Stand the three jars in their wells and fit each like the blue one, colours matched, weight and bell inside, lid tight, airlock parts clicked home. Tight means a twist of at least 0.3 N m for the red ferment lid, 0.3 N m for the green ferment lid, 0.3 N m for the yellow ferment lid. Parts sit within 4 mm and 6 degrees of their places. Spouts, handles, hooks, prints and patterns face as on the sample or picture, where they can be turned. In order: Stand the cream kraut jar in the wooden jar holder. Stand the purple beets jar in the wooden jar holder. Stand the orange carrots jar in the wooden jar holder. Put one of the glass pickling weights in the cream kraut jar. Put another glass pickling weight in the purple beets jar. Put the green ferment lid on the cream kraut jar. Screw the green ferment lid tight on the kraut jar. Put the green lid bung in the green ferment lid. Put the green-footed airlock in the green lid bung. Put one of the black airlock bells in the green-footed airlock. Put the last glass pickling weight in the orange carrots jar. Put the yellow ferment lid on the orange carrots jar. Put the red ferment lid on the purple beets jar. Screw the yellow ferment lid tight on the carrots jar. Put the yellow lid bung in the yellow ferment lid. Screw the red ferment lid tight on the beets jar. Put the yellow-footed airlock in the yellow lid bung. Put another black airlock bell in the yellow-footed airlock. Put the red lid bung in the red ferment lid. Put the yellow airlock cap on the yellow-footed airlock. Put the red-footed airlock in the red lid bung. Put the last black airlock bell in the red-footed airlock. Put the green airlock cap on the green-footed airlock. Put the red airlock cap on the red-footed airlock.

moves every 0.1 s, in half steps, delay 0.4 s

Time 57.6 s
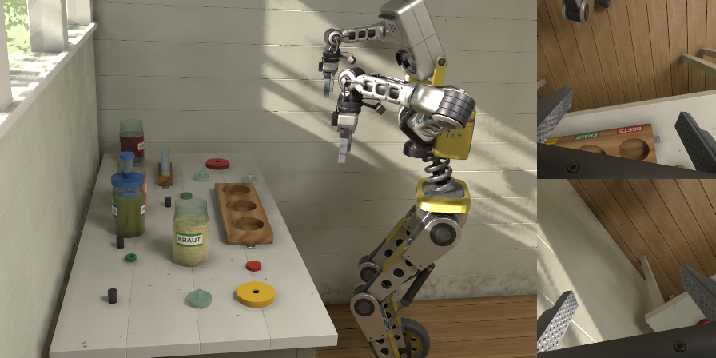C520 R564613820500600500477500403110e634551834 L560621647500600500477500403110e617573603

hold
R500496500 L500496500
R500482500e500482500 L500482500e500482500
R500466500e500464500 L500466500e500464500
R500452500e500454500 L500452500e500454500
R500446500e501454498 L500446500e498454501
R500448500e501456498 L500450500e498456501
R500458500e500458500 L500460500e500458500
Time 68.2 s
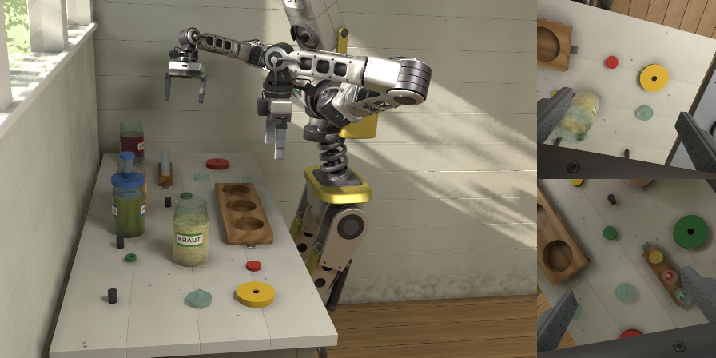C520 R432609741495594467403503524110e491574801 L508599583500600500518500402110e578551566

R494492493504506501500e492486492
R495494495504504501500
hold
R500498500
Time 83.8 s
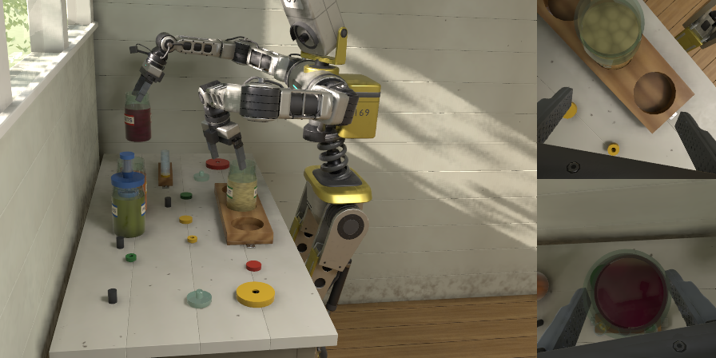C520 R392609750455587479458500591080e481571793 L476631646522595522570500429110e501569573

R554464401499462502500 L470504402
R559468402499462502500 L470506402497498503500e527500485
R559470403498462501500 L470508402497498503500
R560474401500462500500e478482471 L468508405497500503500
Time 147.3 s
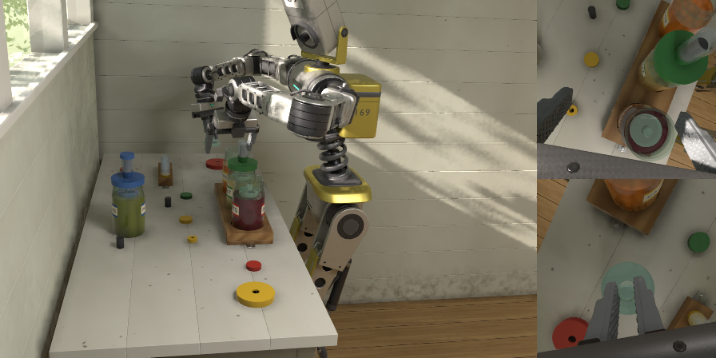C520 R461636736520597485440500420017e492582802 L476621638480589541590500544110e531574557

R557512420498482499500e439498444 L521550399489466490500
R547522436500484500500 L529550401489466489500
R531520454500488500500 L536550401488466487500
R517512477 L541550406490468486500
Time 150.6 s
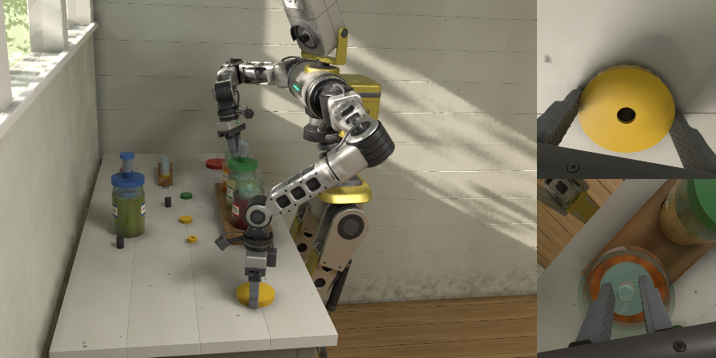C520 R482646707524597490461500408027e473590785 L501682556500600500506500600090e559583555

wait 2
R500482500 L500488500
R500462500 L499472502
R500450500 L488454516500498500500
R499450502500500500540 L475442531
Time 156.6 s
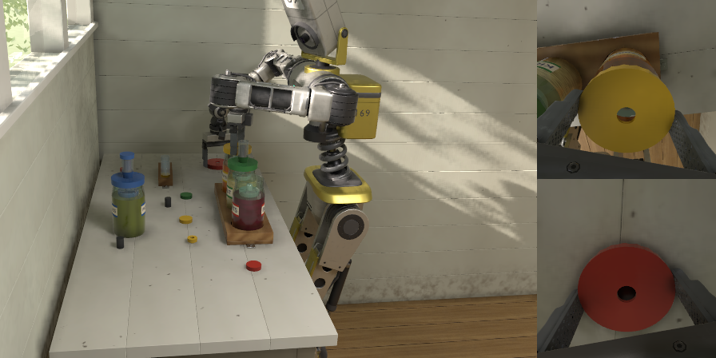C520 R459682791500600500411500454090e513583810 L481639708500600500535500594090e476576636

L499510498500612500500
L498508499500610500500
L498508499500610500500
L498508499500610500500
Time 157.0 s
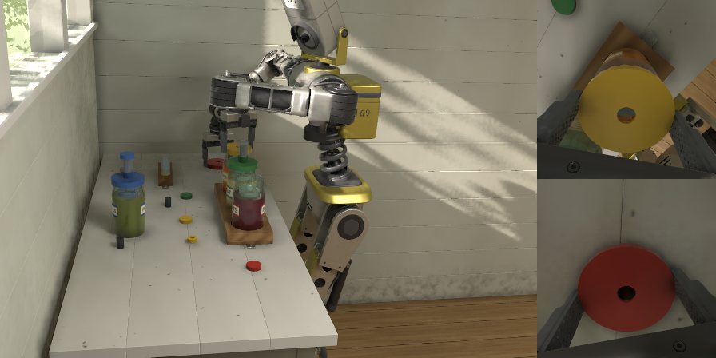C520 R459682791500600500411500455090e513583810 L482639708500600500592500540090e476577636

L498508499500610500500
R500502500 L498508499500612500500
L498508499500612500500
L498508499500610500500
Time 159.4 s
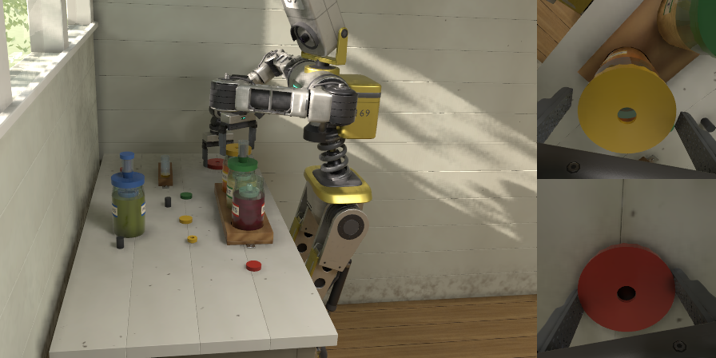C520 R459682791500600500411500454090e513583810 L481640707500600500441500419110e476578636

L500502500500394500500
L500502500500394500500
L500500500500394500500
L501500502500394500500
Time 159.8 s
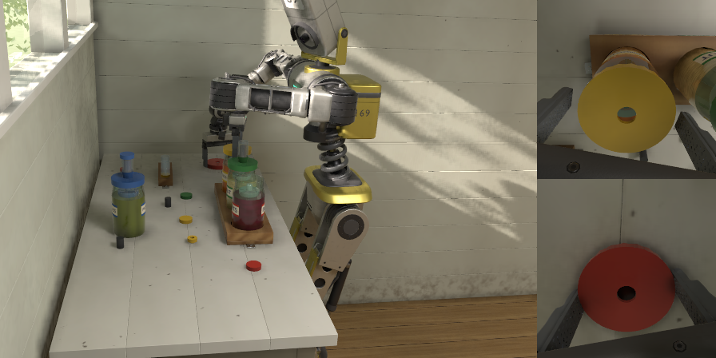C520 R459682791500600500411500455090e513583810 L481640707500600500515500401110e476578636

L501500502500394500500
L500500500500394500500
L500500500500394500500
L500500500500394500500
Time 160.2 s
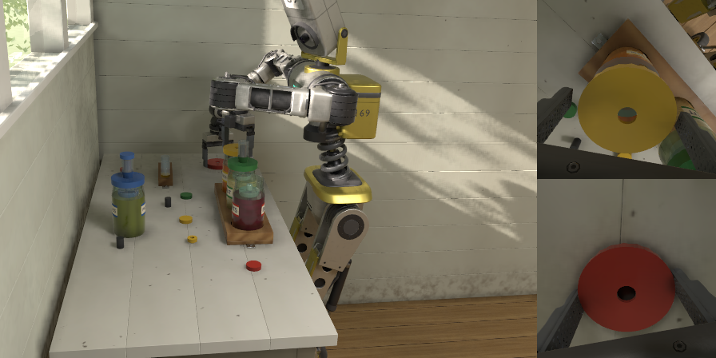C520 R459682791500600500411500454090e513583810 L481640707500600500580500440110e476577636

L500500500500394500500
L500500500500394500500
L500500500500394500500
L500500500500394500500
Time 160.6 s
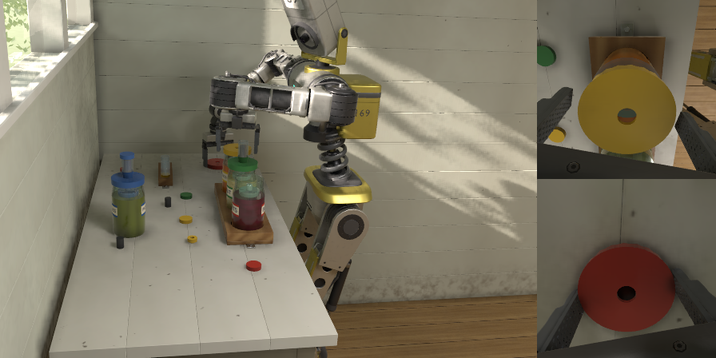C520 R459682791500600500411500454090e513583810 L481641708500600500599500514110e476577636

L500500500500394500500
L500500500500394500500
L500500500500394500500e500500500
L500500500500394500500
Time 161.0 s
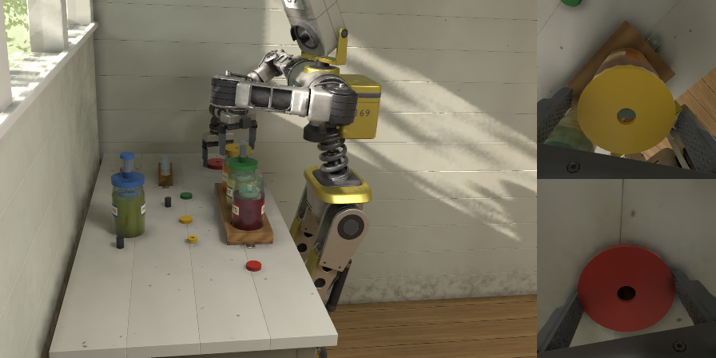C520 R459682791500600500411500454090e513583810 L481641708500600500560500580110e476576636

L500500500500394500500
L498500501500418500500
L498500501500458500500
hold
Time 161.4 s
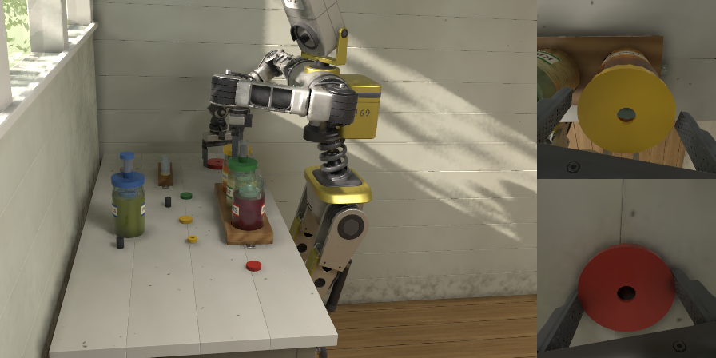C520 R459682791500600500411500454090e513583810 L481640707500600500487500599110e476576636

hold
L500500500500502500460
L500500500500502500460
L500502500500500500460
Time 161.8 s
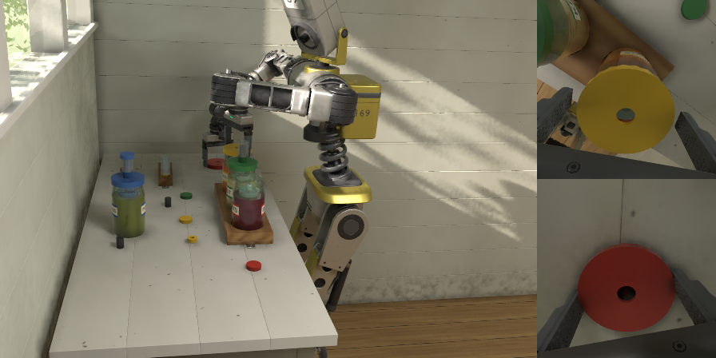C520 R459682791500600500411500454090e513583810 L481640707500600500443500582110e476575636

L501500502500500500490
L501508502500500500490
L501522502500500500490
L501530502500524500500
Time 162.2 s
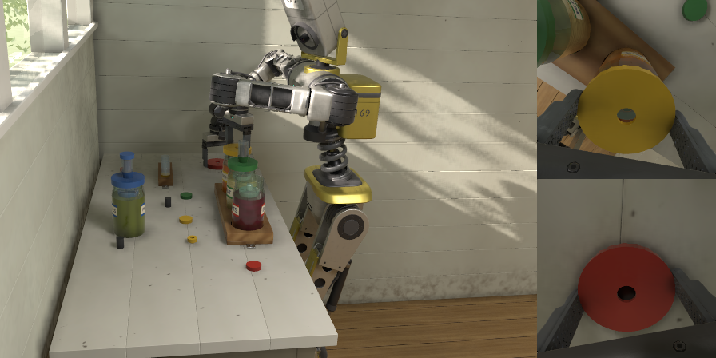C520 R459682791500600500411500454090e513583810 L481640707500600500443500582091e476575636

L501530502500568500500
L500530500500600500500
L500530500500610500500
L500530500498610501500
L500528500498612501500
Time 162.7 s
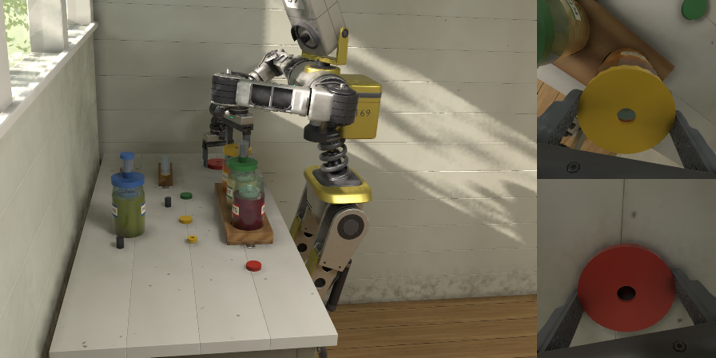C520 R460682791500600500411500455090e513583810 L481640707500600500454500589091e476575636

L500528500500612500500
L500528500499612498500
L500528500498612499500
L500528500498612501500
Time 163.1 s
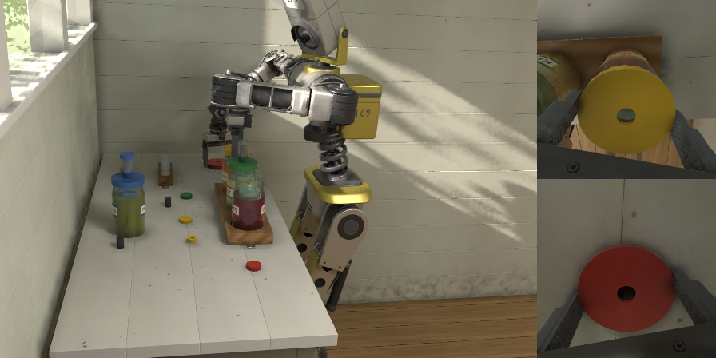C520 R460682791500600500411500455090e513583810 L481641708499600500530500595091e476576636

L500526500500612500500
L500526500500612500500
L499526498498612501500
L499526498498612501500
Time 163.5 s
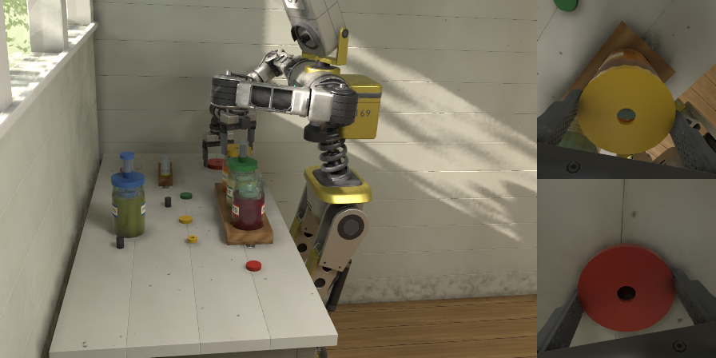C520 R460682791500600500411500455090e513583810 L481641708500600500590500544091e476576636

L498526499498600501500
L498526499498578501500
L498524499500562500500
L498524499500556500500
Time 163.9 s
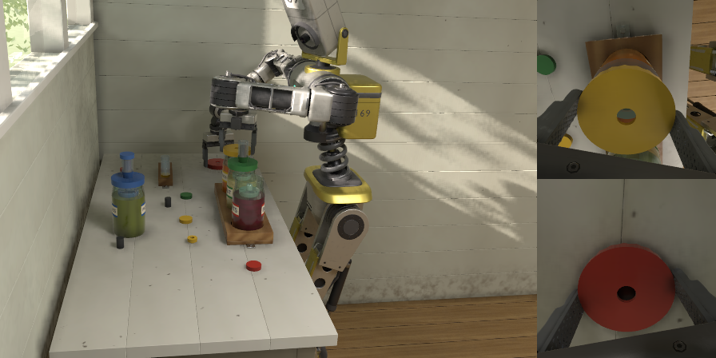C520 R460682791500600500411500455090e513583810 L482641708500600500594500466091e476577636

L498524501498556501500
L498524501500556500500
L498524501500544500500
L498524501500524500500
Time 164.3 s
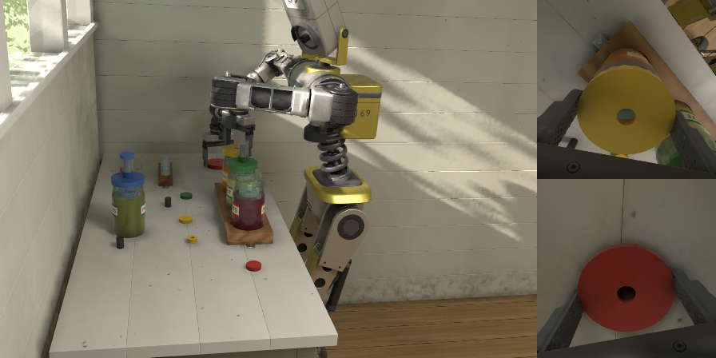C520 R460682791500600500411500455090e513583810 L482641708500600500562500422091e476577636

hold
hold
hold
hold
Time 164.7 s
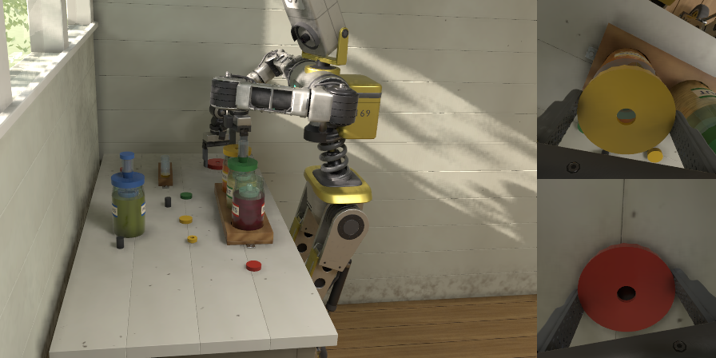C520 R460682791500600500411500455090e513583810 L482641708500600500535500406091e476577636

hold
R497504503
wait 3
R498490501 L498512499
R498476499500498500500 L499502496500504500519
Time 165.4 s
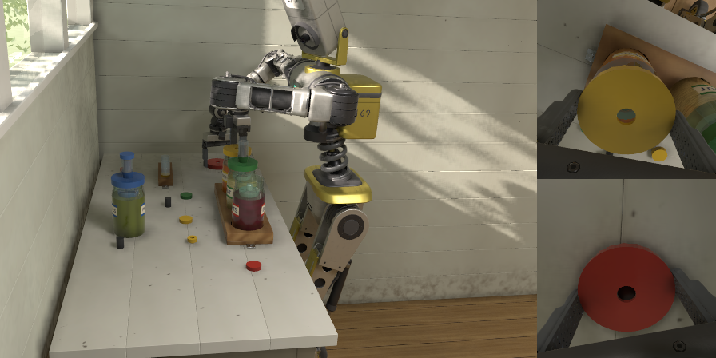C520 R459682791500600500411500455090e513583810 L482641708500600500534500406091e476577636

R495460491500488500500 L499498496
R494450479500478500500
R486442456500470500500
R478440433500464500500 L500498500
R473444414500464500500 L500480500
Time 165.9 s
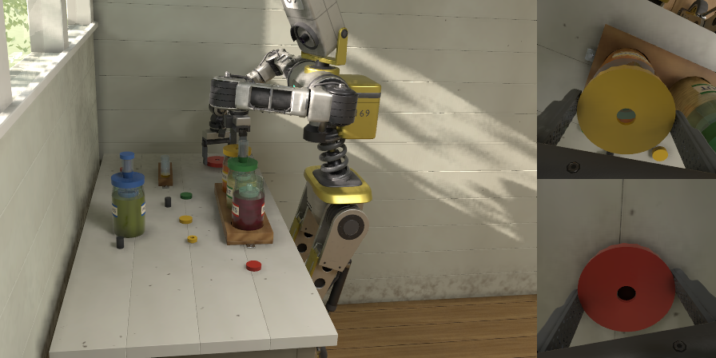C520 R459677791500600500413500451090e515582811 L481641707500600500533500406110e476577636

R473450406500466500500 L499462496500500500460
R474454401500468500500e442512484 L487464476501496498460
R475458399500468500500e432508479 L474472455503492495460
R475462397500470500500 L456472435502490493475
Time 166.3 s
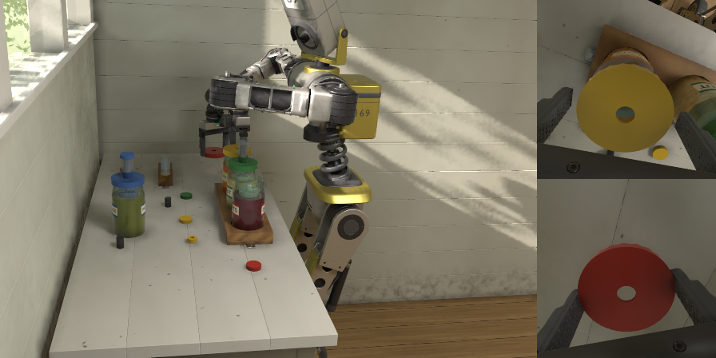C520 R455665778500600500427500432090e513582810 L482639707500600500532500405110e476576635

R476464397499472498500 L444468424502492491500
R480466396499472498500 L439464419504492491500
R484468394498472501500 L438464417504492491500
R486468394498472501500e422500442 L438466417502494491500
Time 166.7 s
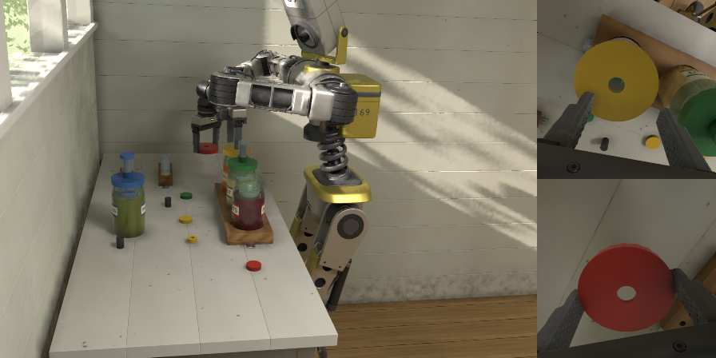C520 R449655756500600501445500417090e499584806 L476632699503600502537500407052e476573626

R488468393500472500500e423496436 L438468417502494491500
R490470393500472500500e425492427 L437472418504494493500
R494472392498472501500 L438474415504494493500
R500472392498474501500 L440476415502494493500
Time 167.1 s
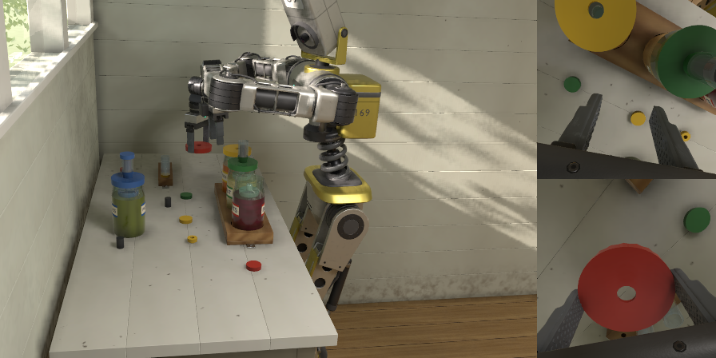C520 R446648734500600500464500407090e483585795 L463624681510599505541500409052e478572609

R502470392500474500500 L439480413502494493500
R508472392500472500500 L441488410502492493500
R514474391498470501500 L444496407504490493500
R523476392498472501500 L450508406504488493500
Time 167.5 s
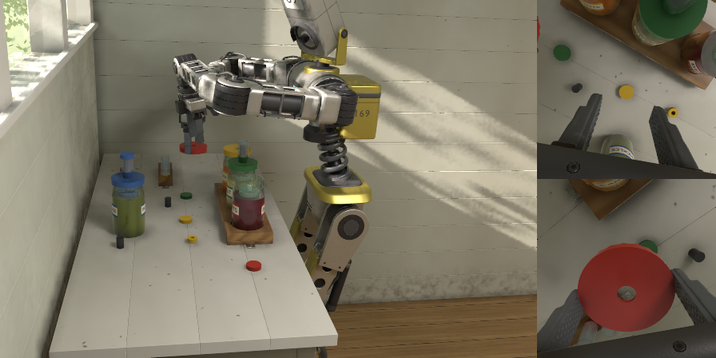C520 R445641711500600500483500401090e468584779 L450618663515598508546500411052e482572599

R530476395500472500500 L456522406503488495500
R540476400500470500500 L470546411501486496500
R549478404500468500500 L487566421501482496500
R563482409498468501500 L506582438501480498500
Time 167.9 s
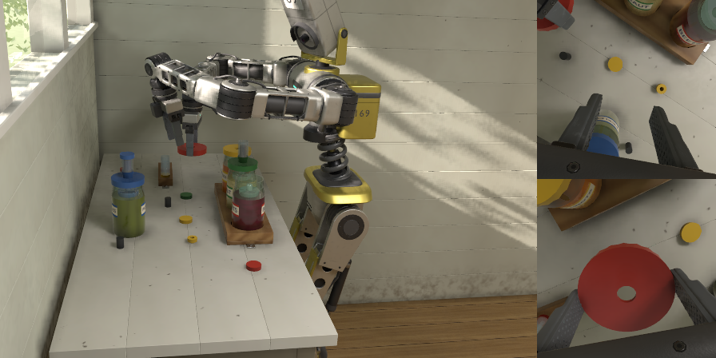C520 R448636687500600500504500400090e458582759 L438617643520597513552501414052e485573593

R573484416498470501500 L522592457500480500500
R582488428500470500500 L537598476499480502500
R589494437500468500500 L544600488499482502500
R595502444499466498500 L549598497499482502500e538536463
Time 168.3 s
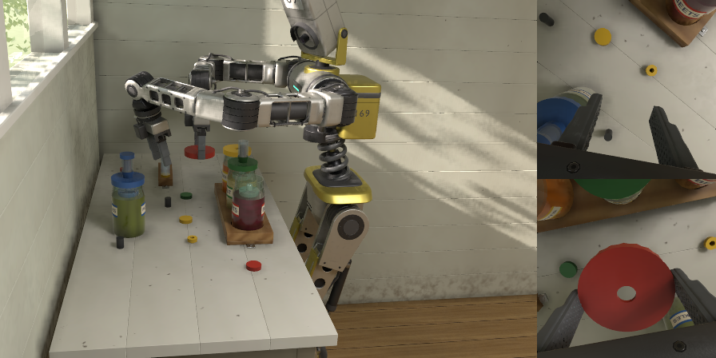C520 R458631667500600500527500404090e455580739 L435630626521596517562500422052e488580586

R596508449499464498500 L551596505498482501500e535530470
R587516454500462500500 L554592508498480501500
R569520457500464500500 L553588511500480500500
R544520463500472500500 L542568510502482499500
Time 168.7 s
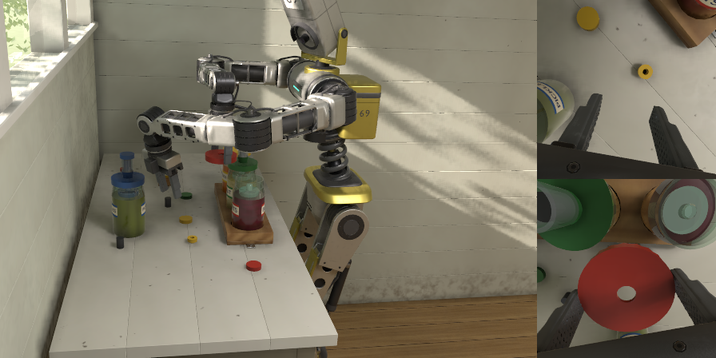C520 R477630652500600500549500413090e457579722 L444651623518597519572500431052e496589577

R523516471498480499500 L526544505502484499500
R508508483498488499500 L511520503
hold
L500500500500500500500
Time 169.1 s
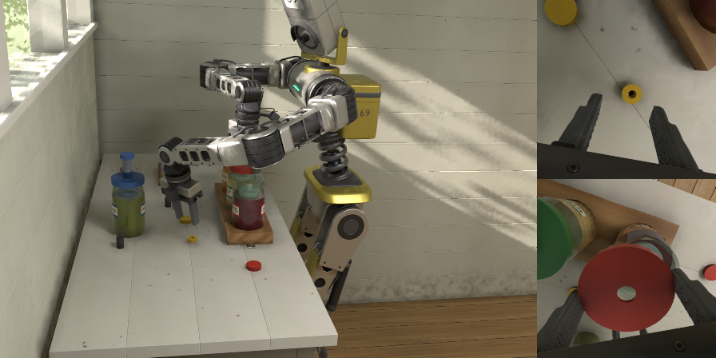C520 R492633643500600501569501428090e461580708 L454669625515597521581500442052e503596573

hold
hold
hold
R500500500
hold
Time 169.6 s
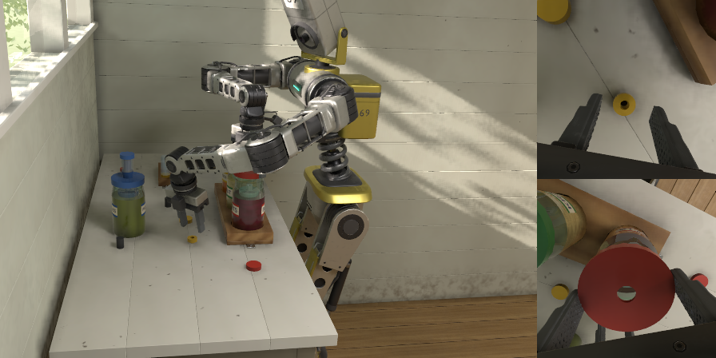C520 R493634641500600500573500432090e462581707 L456672625514597522584500445052e504597572

R502498499
hold
R500500500
hold
R500506500 L498510501
R500512500 L498524499
R500520500 L499536498
R500522500 L500538500
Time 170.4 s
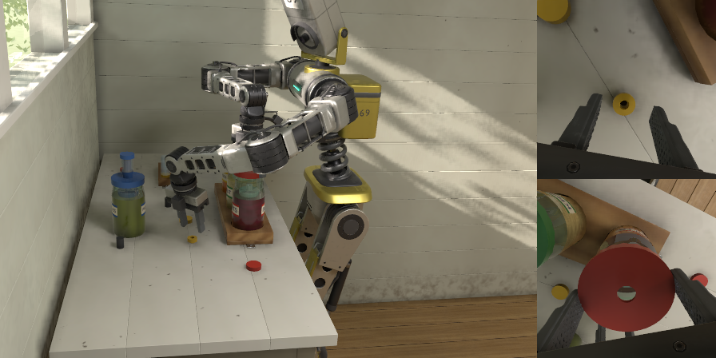C520 R493634641500600500573500432090e462581707 L456672625514597522584500445052e504597572

R500520500 L501530502
R500518500 L500516500
R500514500 L500506500
R500512500500500500500
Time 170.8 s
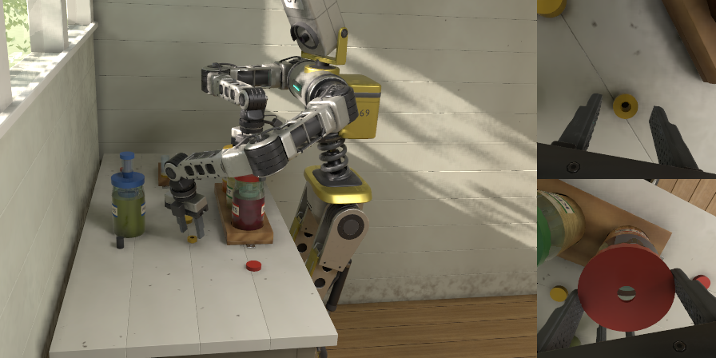C520 R493638641500600500573500432090e462583707 L456678625514597522584500445052e503600574

hold
hold
R500512500500542500500 L499500498500500500460
R500512500500586500500 L499500498500500500460
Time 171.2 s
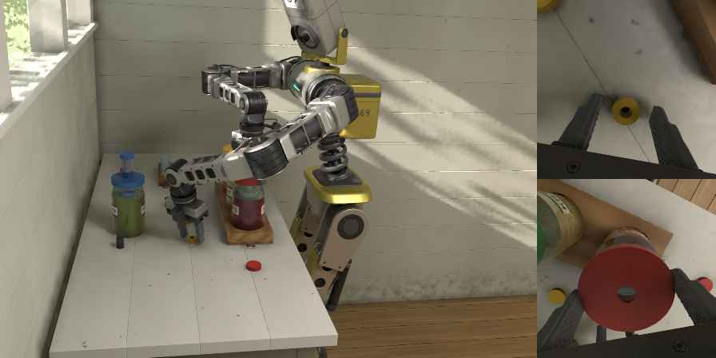C520 R493639641500600500573500432090e463583706 L456680625514597522584500445052e503601575

R500512500500604500500 L500500500500500500460
R498512501500606500500 L500500500500500500490
R498510501500606500500 L500502500500500500490
R498510501500606500500 L498502499500500500490
R498510501500608500500
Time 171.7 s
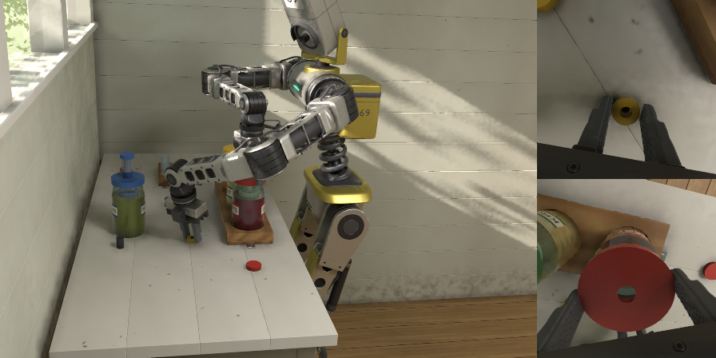C520 R493639641500600500541500409090e463584706 L456680625514597522584500445026e503601574

R500510500500608500500
R500510500500606500500 L500500500
R498510501500606500500
R498508501500606500500
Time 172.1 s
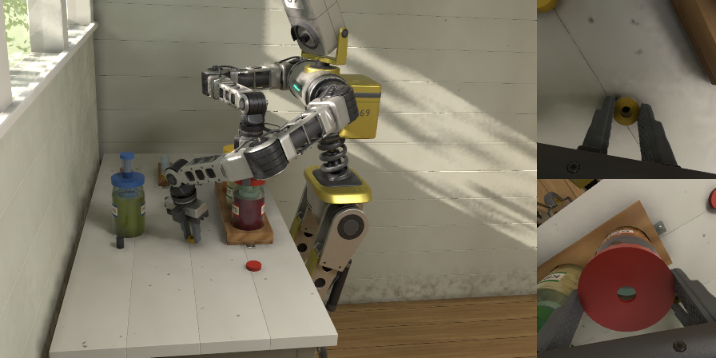C520 R493639641500600500467500406090e463585706 L456680625514597522584500445026e503601575

R498508501500608500500
R500508500500608500500e501516502
R500508500500606500500e501516502
R500508500500606500500e501514502
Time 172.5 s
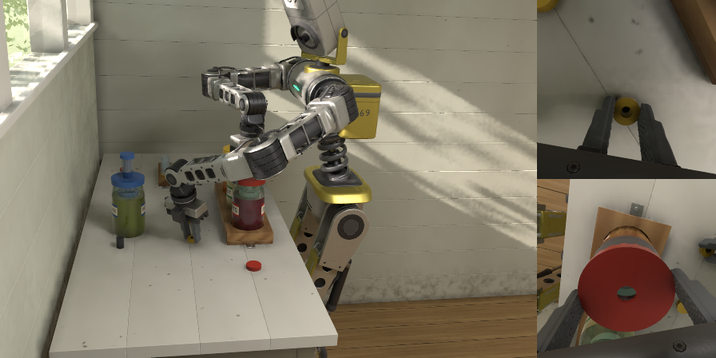C520 R493640641500600500410500456090e463586706 L456680625514597521584500445026e503601574

R500508500500606500500e501512502
R500508500500606500500e501512502
R500506500500606500500e502512499
R500506500500608500500
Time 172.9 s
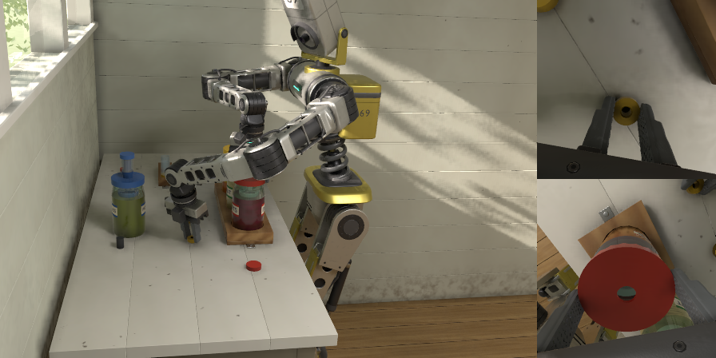C520 R493640641500600500405500531090e463588706 L456680625514597521584500445026e503601574

R500506500500608500500
R500506500500606500500 L500502500
R500506500500606500500
R500506500500606500500
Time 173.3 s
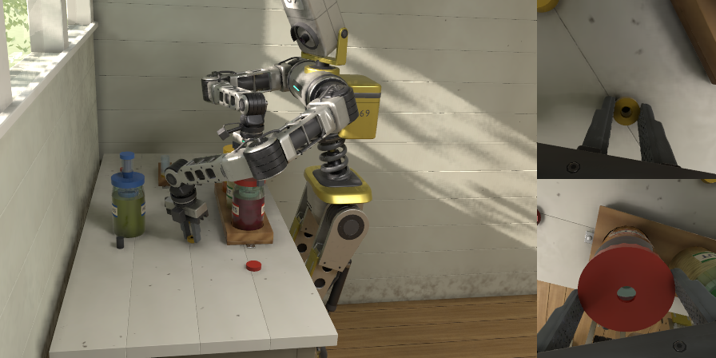C520 R493640641500600500453500588090e463590706 L456680625514597522584500445026e503601574

R500506500500600500520e504518499
R500504500500564500500
hold
R500500500500504500500
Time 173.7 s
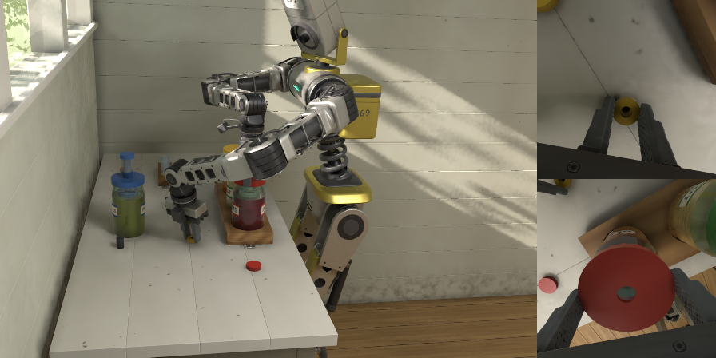C520 R493640641500600500528500596090e463592706 L456680625514597522584500445026e503601574

R500500500500494500500
R500500500500456500500
R500500500500414500500
R500500500500394500500
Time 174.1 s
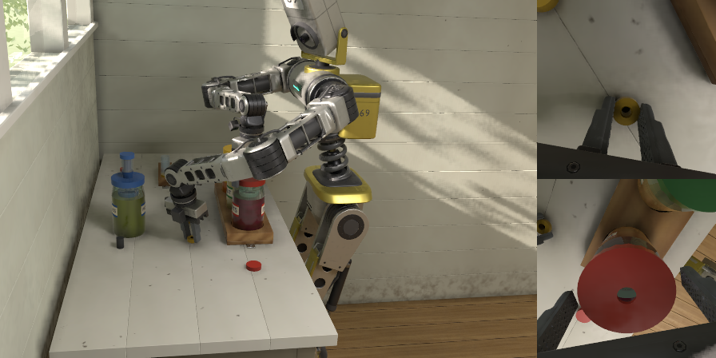C520 R493641641500600500562500579110e464593706 L456680625514597522584500445026e503601574

R500500500500390500500
R500500500500390500500
R500500500500390500500
R500500500500390500500
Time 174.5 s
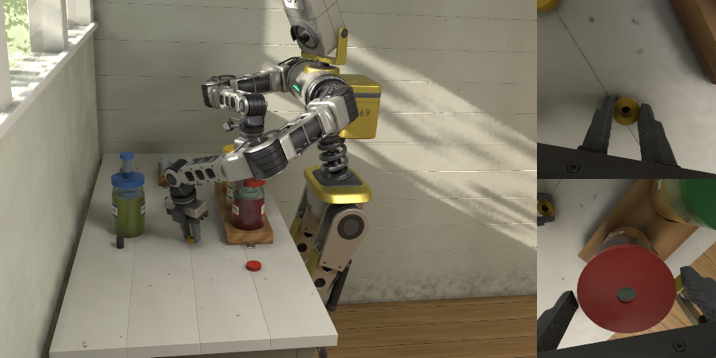C520 R493641641500600500525500597110e463591706 L456680625514597522584500445026e503601574

R500500500500390500500
R500500500500390500500
R500500500500390500500
R500500500500390500500
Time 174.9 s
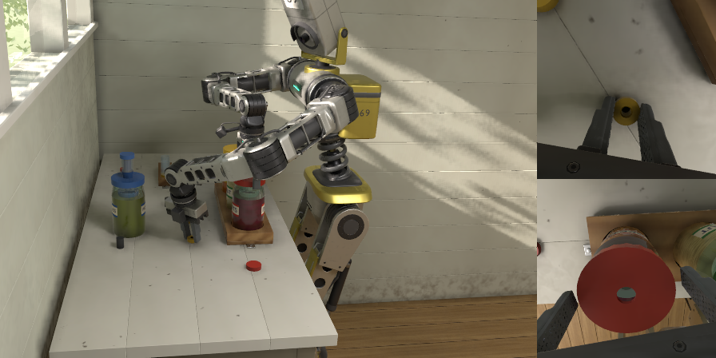C520 R493641641500600500447500585110e463589706 L456680625514597522584500445026e503601574

R500500500500390500500e500500500
R500500500500388500500
R500502500500388500500
R498502501500390500500
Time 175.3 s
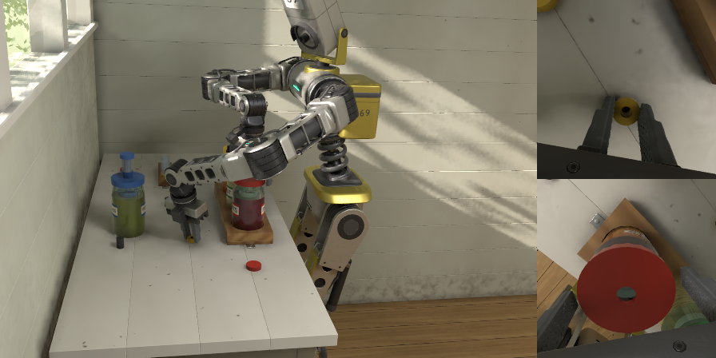C520 R493641641500600500402500520110e463587706 L456680625514597522584500445026e503601574

R500500500500390500500
R499498498500390500500
R499500498500390500500
R500500500500390500500
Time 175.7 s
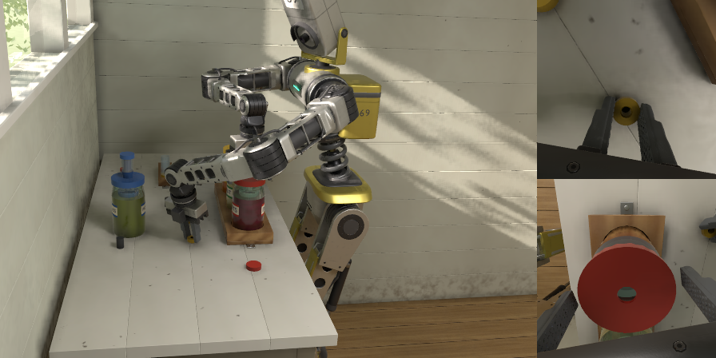C520 R493641641500600500418500442110e463586706 L456680625514597522584500445026e503601574

R501500502500390500500
R500500500502390499500
R500500500502390499500
R500500500500390500500
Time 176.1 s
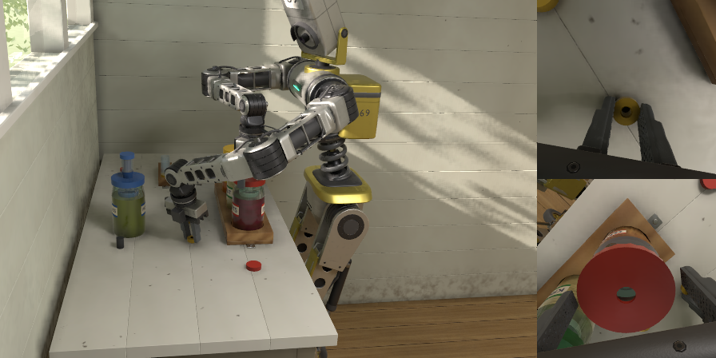C520 R493641641500600500485500401110e462584706 L456680625514597522584500445026e503601574

R498500501500398500500
R498500501500436500500
R499500498500476500500
hold
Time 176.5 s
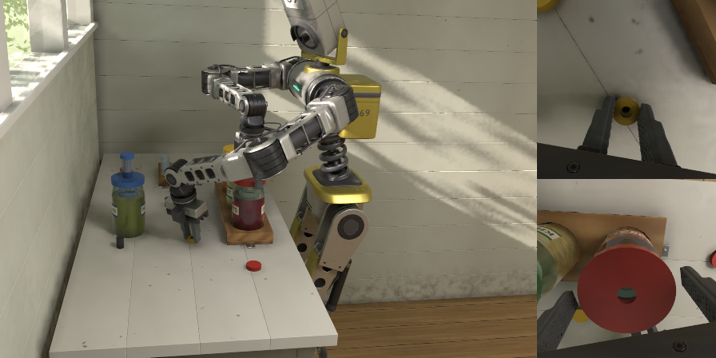C520 R494641641500600500561500421110e462583706 L456680625514597522584500445026e503601574

R500500500500500500460
R500500500500500500460
R500500500500500500460
R500500500500500500490
